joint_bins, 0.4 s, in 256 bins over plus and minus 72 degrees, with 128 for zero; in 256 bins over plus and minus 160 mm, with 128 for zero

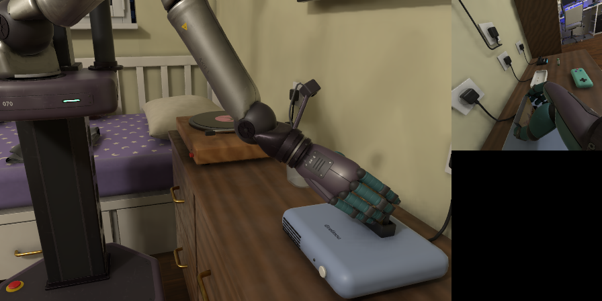R joints -53 68 0 78 9 -30 62, 488 594 121, 0 82 -57, 100 0 0, 65, tips 15 6 125, 21 86 126, 4 86 125, -12 86 122, -27 87 109. Torso joints 594. Camera 936 201 387, -91 26 -33, 28 96 0

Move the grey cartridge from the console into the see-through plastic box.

128 128 128 128 128 128 128 120 129 149 125 128 119 127 128 123 127 128 127 128 128 127 128 128
